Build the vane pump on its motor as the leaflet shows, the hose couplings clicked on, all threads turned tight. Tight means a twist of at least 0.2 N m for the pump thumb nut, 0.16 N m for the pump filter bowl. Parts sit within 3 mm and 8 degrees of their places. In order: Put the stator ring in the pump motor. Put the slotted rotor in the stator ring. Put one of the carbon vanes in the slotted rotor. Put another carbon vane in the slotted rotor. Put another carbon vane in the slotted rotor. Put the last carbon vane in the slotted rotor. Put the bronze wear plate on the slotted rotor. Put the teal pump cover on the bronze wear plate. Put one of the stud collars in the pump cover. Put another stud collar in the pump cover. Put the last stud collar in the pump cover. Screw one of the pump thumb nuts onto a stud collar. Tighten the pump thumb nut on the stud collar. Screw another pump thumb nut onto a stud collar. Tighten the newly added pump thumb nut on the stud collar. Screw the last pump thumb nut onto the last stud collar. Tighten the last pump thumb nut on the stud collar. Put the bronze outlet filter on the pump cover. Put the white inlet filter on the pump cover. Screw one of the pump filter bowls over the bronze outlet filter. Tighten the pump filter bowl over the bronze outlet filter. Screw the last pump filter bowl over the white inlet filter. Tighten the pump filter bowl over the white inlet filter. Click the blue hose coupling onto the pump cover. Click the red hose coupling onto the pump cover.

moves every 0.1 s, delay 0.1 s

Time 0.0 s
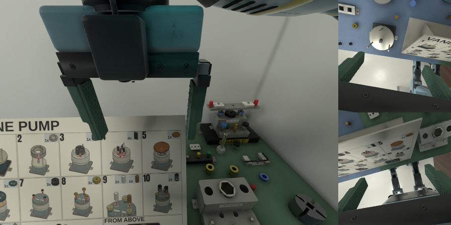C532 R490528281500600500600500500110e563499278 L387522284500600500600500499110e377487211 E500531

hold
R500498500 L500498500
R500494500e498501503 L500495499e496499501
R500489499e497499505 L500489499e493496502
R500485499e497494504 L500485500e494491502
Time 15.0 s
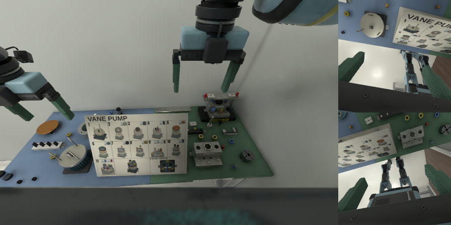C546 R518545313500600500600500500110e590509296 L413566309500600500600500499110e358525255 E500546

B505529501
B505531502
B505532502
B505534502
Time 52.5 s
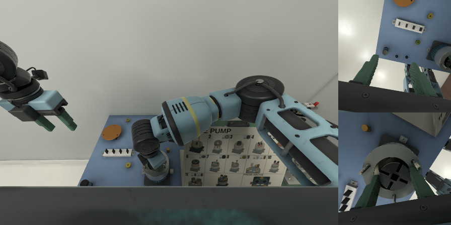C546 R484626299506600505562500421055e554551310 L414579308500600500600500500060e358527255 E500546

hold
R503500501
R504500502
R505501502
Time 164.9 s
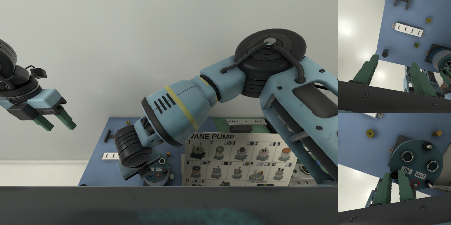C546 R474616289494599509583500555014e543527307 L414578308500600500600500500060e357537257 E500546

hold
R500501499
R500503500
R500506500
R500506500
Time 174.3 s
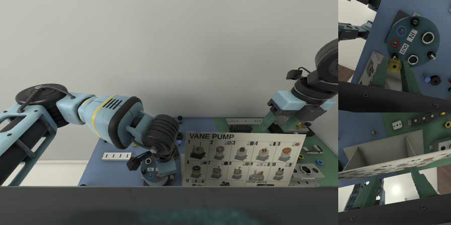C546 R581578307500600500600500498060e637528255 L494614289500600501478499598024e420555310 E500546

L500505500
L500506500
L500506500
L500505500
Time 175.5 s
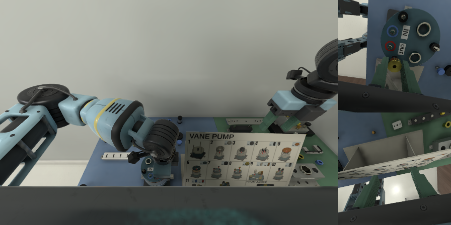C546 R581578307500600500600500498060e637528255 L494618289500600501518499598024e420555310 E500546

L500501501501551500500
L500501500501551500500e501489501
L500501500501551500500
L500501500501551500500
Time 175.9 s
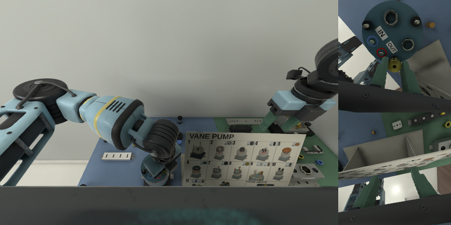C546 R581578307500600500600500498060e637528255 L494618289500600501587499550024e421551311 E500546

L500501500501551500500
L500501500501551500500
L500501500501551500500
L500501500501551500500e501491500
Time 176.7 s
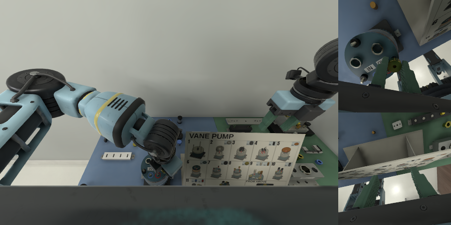C546 R581578308500600500600500498060e637528255 L494619289500600501553501415024e422545311 E500546

L499501500501551500500e502492501
L499501500501548500510
L499501501501529501509
L499501501501510500500
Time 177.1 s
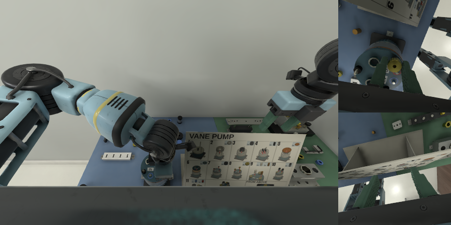C546 R581578307500600500600500498060e637528255 L494619289500600501493501400033e423543311 E500546

L500500500
L500500499500500500500
hold
hold
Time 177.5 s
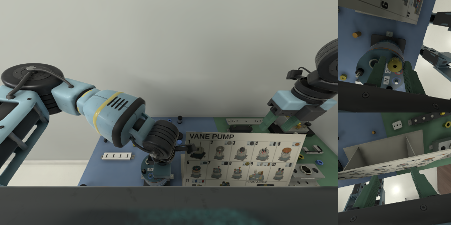C546 R581578307500600500600500498060e637528255 L494619289501600501491501400033e423543311 E500546

L500500501500476500500
L500500500499453500500
L500500500499446500500
L500500500499445500500
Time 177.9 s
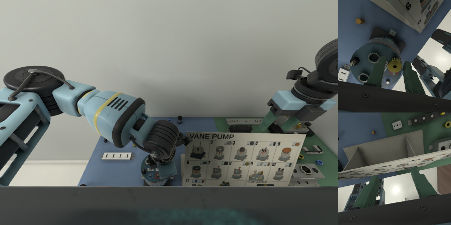C546 R581578307500600500600500498060e637528255 L494619289500600501544501410033e422545311 E500546

L500500500500445500500
L500500500500445500500e499504500
L500500500500445499500
L500500500499445499500
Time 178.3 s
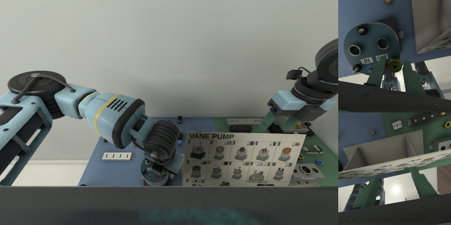C546 R581578307500600500600500498060e637528255 L494619289500600502596500473033e421548311 E500546

L500500500499445500500
L500500500499445500500
L500500500500445500500
L499500500500444500500
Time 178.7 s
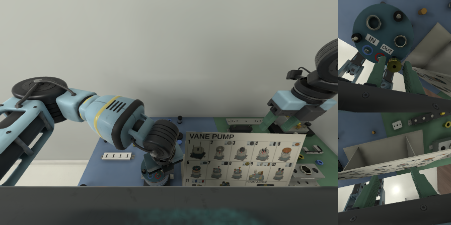C546 R581578307500600500600500498060e637528255 L494618289501600501590499544033e421551311 E500546

L500500500500444500500e498506499
L500501500499445500500
L500500500499445500500
L500501500500445500500
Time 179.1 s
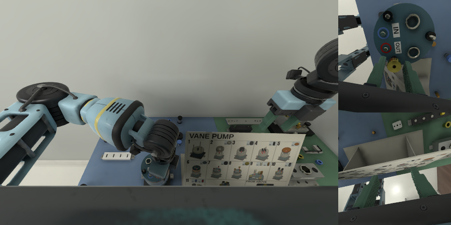C546 R581578308500600500600500498060e637528255 L494619289500600501517499599033e420555310 E500546

L500500500500445500500
L500500500500445499500
L499500500500445500500e498508499
L500500500500445500500
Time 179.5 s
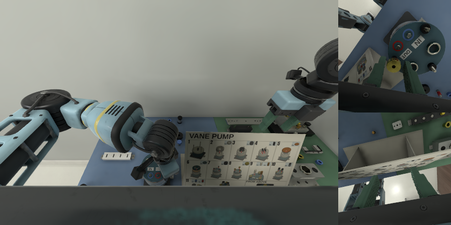C546 R581578307500600500600500498060e637528255 L494619289501600501438499579033e419560309 E500546

L500501500499445500500
L500500500499449500500
L500500500500468500500
hold
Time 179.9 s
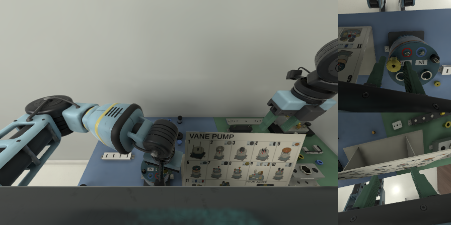C546 R581578307500600500600500498060e637528255 L494619289500600501402500521033e419564309 E500546

L500500500500498500500
L500500500500500500488
hold
hold
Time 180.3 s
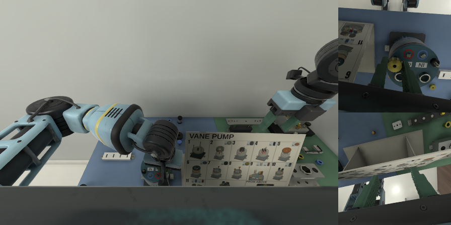C546 R581578307500600500600500498060e637528255 L494619289501600501402500520025e419564309 E500546

hold
L499500500500504500496
L499500500500523501500
L499500500500544501500e501488503
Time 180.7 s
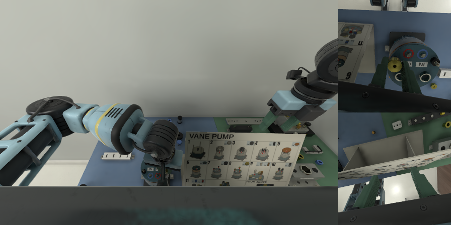C546 R581578307500600500600500498060e637528255 L495619289501600501406500534024e419563309 E500546

L499500500501554500500
L498500500501556500500
L498500500501556501500
L498500500501556501500
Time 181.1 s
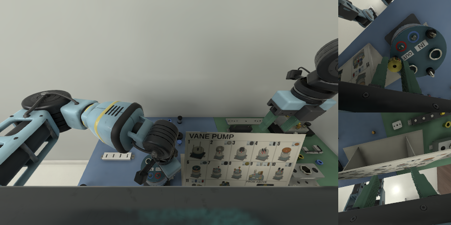C546 R581578307500600500600500498060e637528255 L495619289501600501460499592024e419559310 E500546

L498500500501556501500e502487502
L498500501501556501500
L498500501501556501500
L499500501501556500500
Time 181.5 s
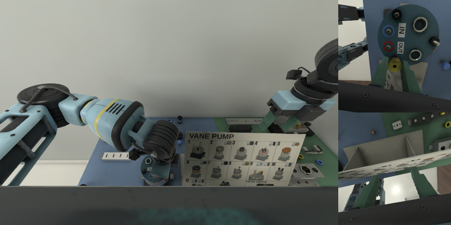C546 R581578307500600500600500498060e637528255 L495619289501600501541499591024e420554310 E500546

L499500501501556500500
L499500501501556500500e502488502
L499500501501556500500
L499500501502556500500
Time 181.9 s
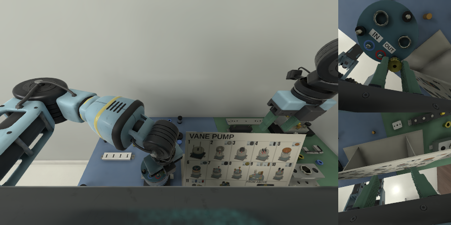C546 R581578307500600500600500498060e637528255 L494619288501600500595499530024e421550311 E500546

L499500502502556500500
L500500501501556500500
L500500501501556500500e502489500
L500500501501555500500
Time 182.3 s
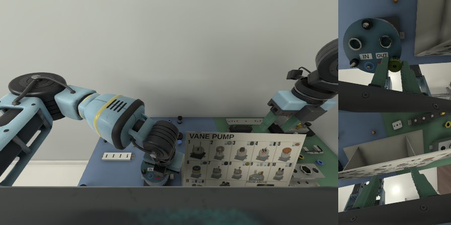C546 R581578307500600500600500498060e638528255 L494619289501600501591500458024e421548311 E500546

L500500501501555500500
L500500501501555500500
L500500501501555500500
L501500501501552500510
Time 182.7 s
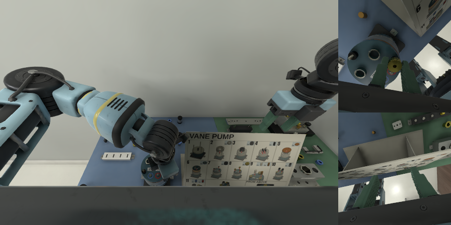C546 R581578307500600500600500498060e637528255 L494619289501600500520500402024e422544311 E500546

L501500501501532500508
L500500500501511500500
hold
hold
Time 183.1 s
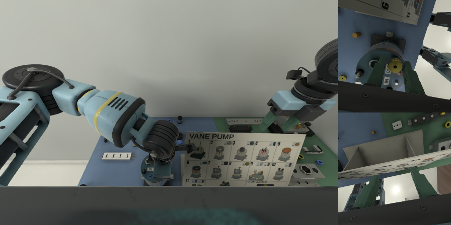C546 R581578307500600500600500498060e637528255 L494619289501600501491501400032e422543311 E500546

hold
L500500500500477500500e501499500
L500500500499454500500
L500500500499445500500
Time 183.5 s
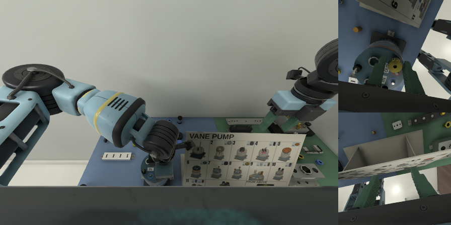C546 R581578307500600500600500498060e637528255 L494619289501600501525501403032e422544311 E500546

L499500500499445500500
L499500500500445500500
L500500500500445500500
L500500500499445500500
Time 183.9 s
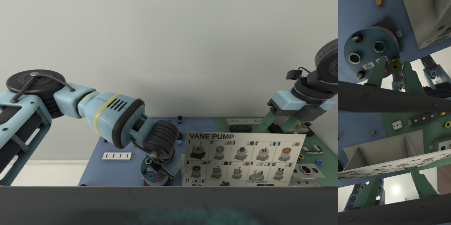C546 R581578307500600500600500498060e637528255 L494619289500600501583500444032e422546311 E500546

L500500500499445499500e498505500
L500500500500444500500
L500500500500444500500
L500500500499445500500
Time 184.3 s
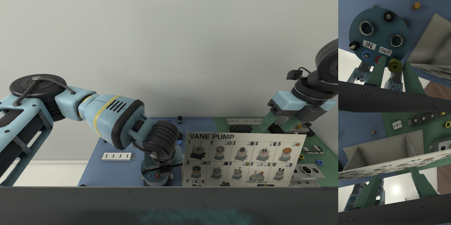C546 R581578307500600500600500498060e637528255 L494619289500600501594499535032e421550311 E500546

L500500500499445500500
L500500500500445500500
L500500500500445500500
L500501500500445500500
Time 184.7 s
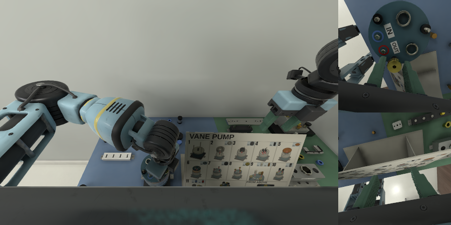C546 R581578307500600500600500498060e638528255 L494619289500600501547499588032e420553310 E500546

L500501500500445499500
L499500500500445499500e497507498
L500500500499445500500
L500500500499445500500
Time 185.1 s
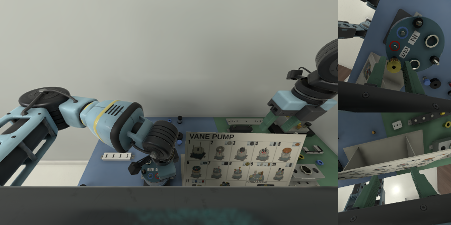C546 R581578307500600500600500498060e638528255 L494619289501600501466499594032e419557310 E500546

L500501500500445500500
L500500500500445500500
L500500500499449500500
L500500500500468500500
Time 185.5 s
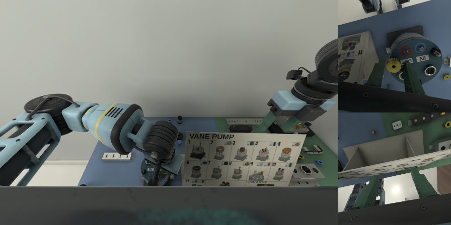C546 R581578307500600500600500498060e637528255 L494619289501600501408500538032e419562309 E500546

L500500500500488500500
hold
L500500500500500500488
hold
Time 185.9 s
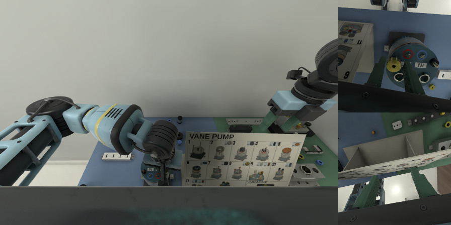C546 R581578307500600500600500498060e637528255 L495619289501600501402501519026e419564308 E500546

hold
hold
L499500500500505501500
L499500500500524501500
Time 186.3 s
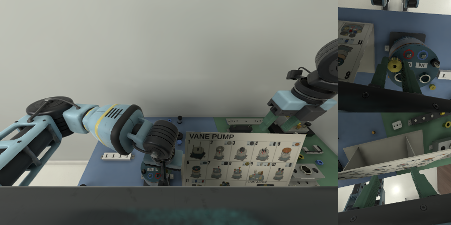C546 R581578307500600500600500498060e637528255 L495619289501600501402500522025e419564309 E500546

L499500500500544500500e500488502
L499500500501553500500
L499500500501556500500
L499500500501556501500
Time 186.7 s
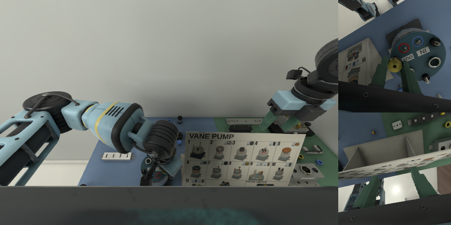C546 R581578307500600500600500498060e637528255 L495619289501600501442500582025e419560309 E500546

L498500500501556501500
L499500501501556500500e501487502
L499500501501555500500
L499500501501555501500
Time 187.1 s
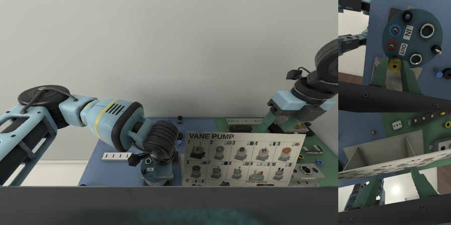C546 R581578307500600500600500498060e637528255 L495619289501600501522499598025e420555310 E500546

L499500501501556501500
L499500501501556500500
L499500501501555500500e501488501
L499500501501555500500
